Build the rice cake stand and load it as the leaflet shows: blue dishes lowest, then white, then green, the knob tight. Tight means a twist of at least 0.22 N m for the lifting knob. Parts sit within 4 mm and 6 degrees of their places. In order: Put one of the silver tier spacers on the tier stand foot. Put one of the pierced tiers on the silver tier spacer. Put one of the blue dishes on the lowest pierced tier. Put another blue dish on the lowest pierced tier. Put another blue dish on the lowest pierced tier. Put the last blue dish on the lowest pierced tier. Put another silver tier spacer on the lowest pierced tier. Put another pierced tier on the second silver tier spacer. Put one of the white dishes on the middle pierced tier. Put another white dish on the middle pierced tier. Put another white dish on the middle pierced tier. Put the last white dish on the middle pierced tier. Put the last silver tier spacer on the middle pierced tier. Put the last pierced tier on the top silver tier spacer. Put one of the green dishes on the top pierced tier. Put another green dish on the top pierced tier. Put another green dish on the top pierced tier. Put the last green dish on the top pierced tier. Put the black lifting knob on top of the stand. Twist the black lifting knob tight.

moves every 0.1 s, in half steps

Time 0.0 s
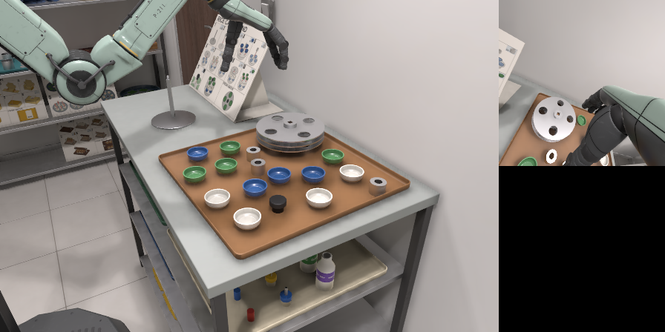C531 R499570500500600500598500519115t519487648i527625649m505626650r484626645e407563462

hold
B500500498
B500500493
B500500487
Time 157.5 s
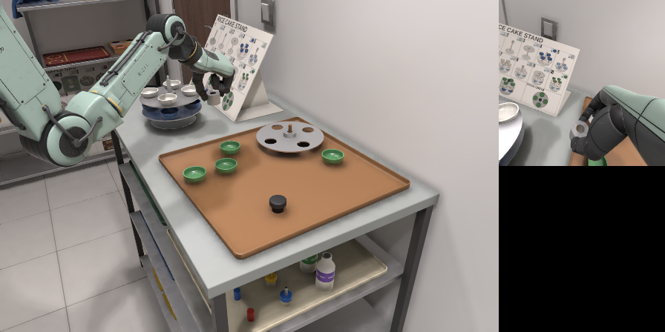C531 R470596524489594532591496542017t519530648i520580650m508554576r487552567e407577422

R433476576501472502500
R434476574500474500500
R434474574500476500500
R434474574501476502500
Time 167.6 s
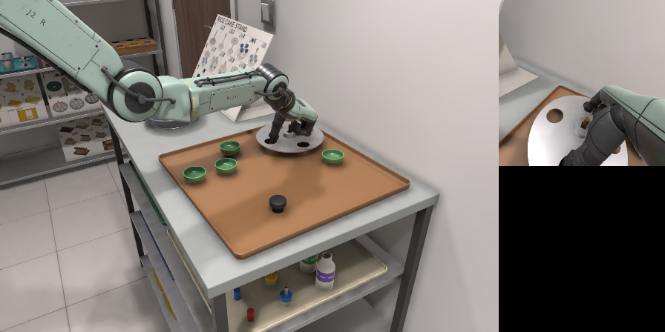C531 R525629516485595526587500549060t519503649i519610652m508553582r487549574e441561432

Ri502475501m500500496r500500497
Rt502531499i502474501m500500496r500501497
hold
Rt501531499m500501497r500501497
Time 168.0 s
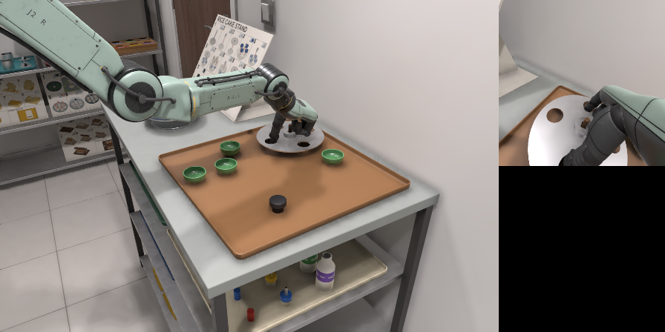C531 R525629516485595526587500549059t520503649i520611652m508553578r487550570e441561432

R500490500
R500474500
R500450500t502531499m500500499r500501498
R500422500
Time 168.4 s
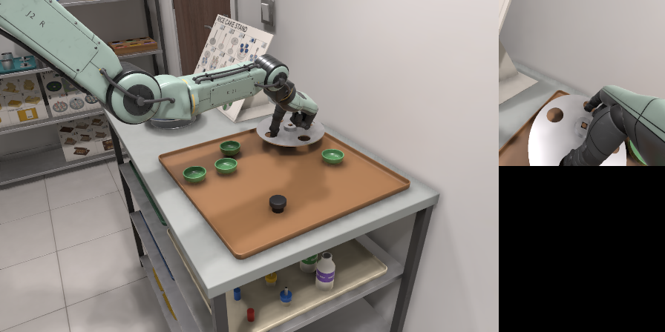C531 R525622516485595526587500549060t519503649i520611652m508554576r487550568e440562432

R498402501500502500500
R497396503498506501500
R488398507498508501500
R471404516500510500500
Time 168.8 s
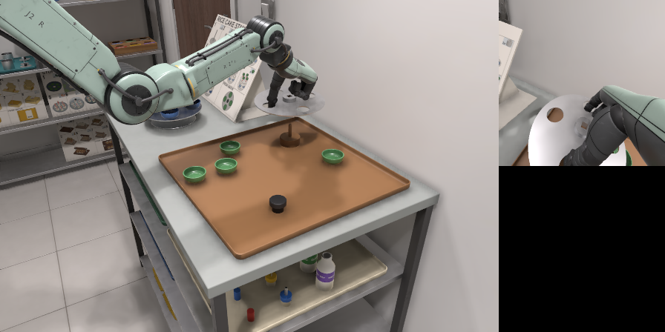C531 R523600517487595527590499545060t519503649i520611652m508554576r487551567e439562432

R452418526500510500500
R431438536500510503500
R416462543498510501500
R410482548498512501500
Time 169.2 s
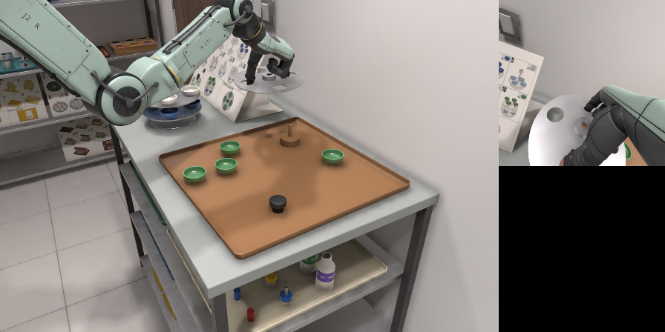C531 R508588525489595528593500537060t519503649i520611652m508554576r487551567e432564436

R407496550498512501500
R407502550500512500500
R406502549500512500500
R407502548498512501500
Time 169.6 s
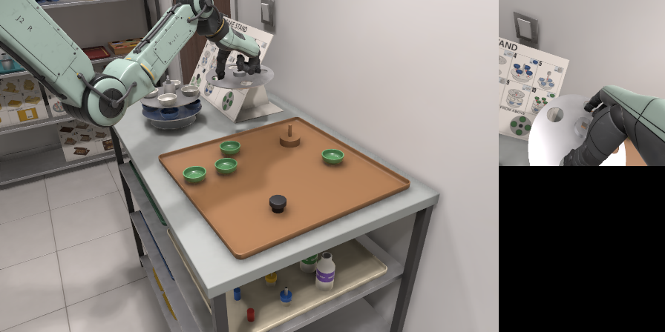C531 R490589535492595529596500528060t519503649i520611652m508554576r487551567e421567440

R407500548501512502500
R408502549501512502500
R407504548498512501500
R407502548498512501500
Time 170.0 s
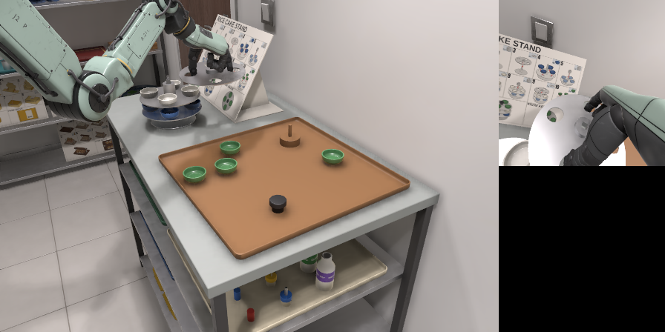C531 R467590547495595529598500517060t519503649i520611652m508554576r487551567e412567445

R408502549500510500500
R408502549500510500500t504531499r500501500
R409502546500510500500
R409504546500508500500
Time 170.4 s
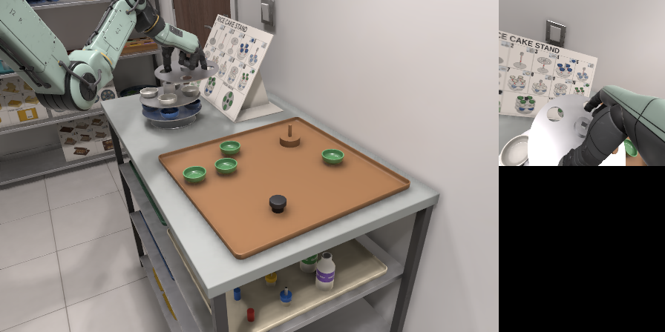C531 R447591557498595530600500509060t521503649i520611652m508554576r487552567e403564452

R418508542498508501500
R431510536500506503500
R449512526501504502500
R471512516500502500500t501531499
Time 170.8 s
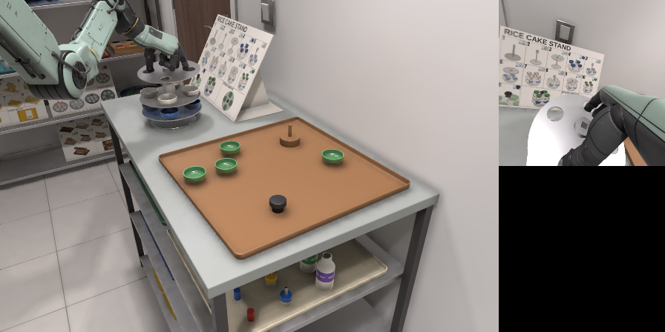C531 R433593565499595530600500505060t521503649i520611652m508554576r487552567e397561458

R487510506
R496504501
hold
hold
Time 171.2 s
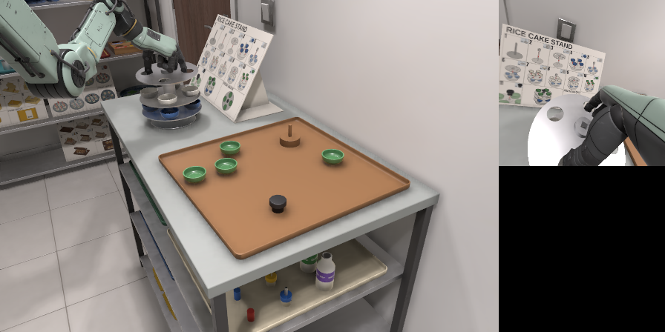C531 R432595565498595530600500505060t521503649i520611652m508554576r487552567e396560459

hold
hold
hold
hold
R500500500
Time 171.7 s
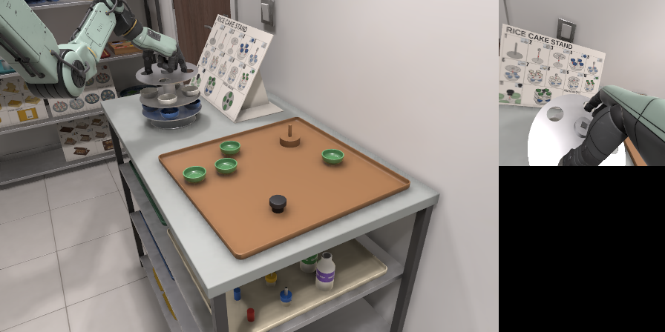C531 R432595565498595530600500505060t521503649i520611652m508554576r487552567e396560459

R500506500494500499500
R500508500490500500500t500531499
R500508500493500501500
R500508500496500501500
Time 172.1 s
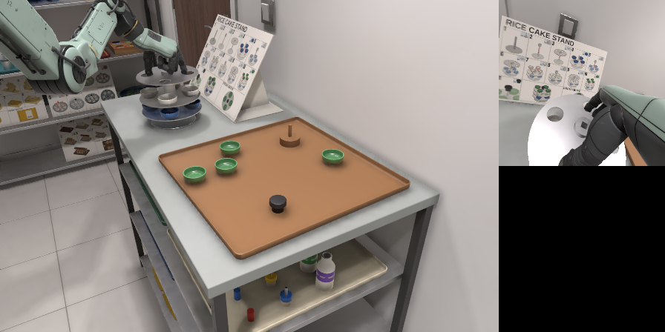C531 R432597565498597525600501505060t520503649i520611652m508554576r487552567e396559461

R500508497
R500508497
R499510498
R500510500
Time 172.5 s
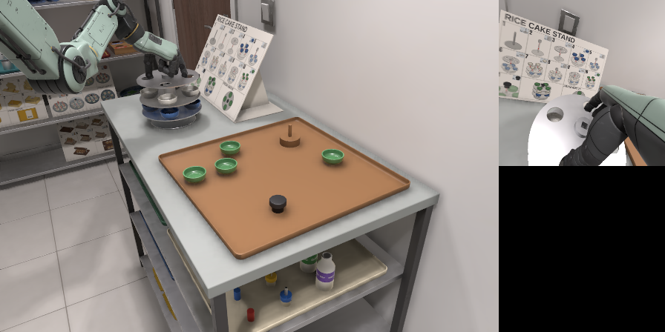C531 R432599565498597524600501505060t519504649i520611652m508554576r487552567e396559461

R500510500
R502510499
R500508497
hold
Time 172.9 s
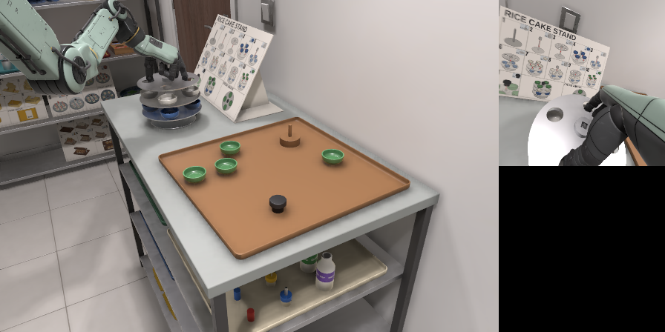C531 R432602565498597524600501505060t520503649i520611652m508554576r487552567e396559461

hold
R502506499502494499500
R502510499502490499500
R500506497
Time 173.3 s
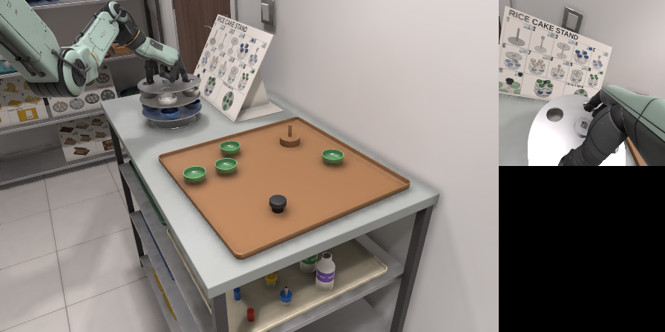C531 R432603565497597525600500509060t520503649i520611652m508554576r487552567e396560459

R500500497500498500500
hold
hold
R502502499t500516501i500487502
R502504499t500499500i500499500
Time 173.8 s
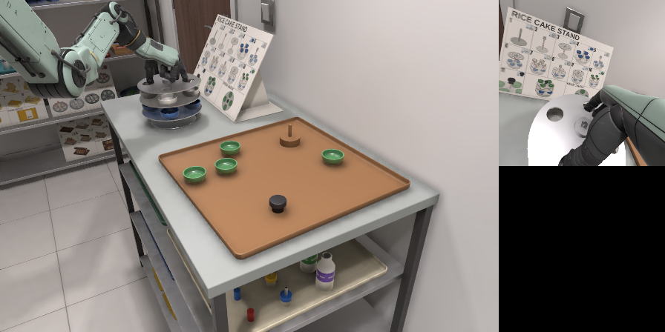C531 R432603565497597525600500509060t520503649i520611652m508554576r487552567e396560459

Ri500501500
R500502500
R500500500t499500500
R500496500i500500501
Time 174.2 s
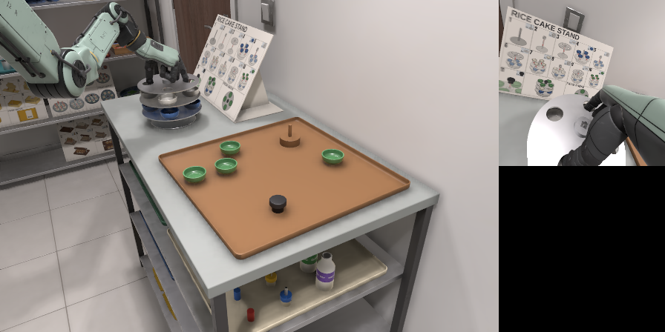C531 R432603565497597524600500509064t520500649i520614651m508554576r487552567e396560459

Rt500498500i500502500
R500494500
R500488500
R500480500
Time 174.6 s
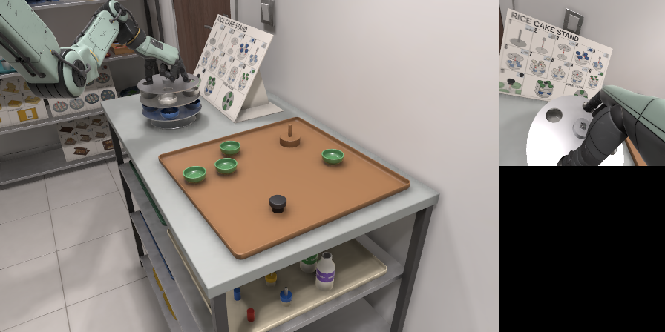C531 R432601565497597524600500509067t520499649i520616651m508554576r487552567e396560459

R498474501t500498500i500501500m500499503r500499502
R500472500t500495500i500503499m500499507r500497507
R500476500t499495500m500498509r500497509
R500482500i499503499m500499508r500498508
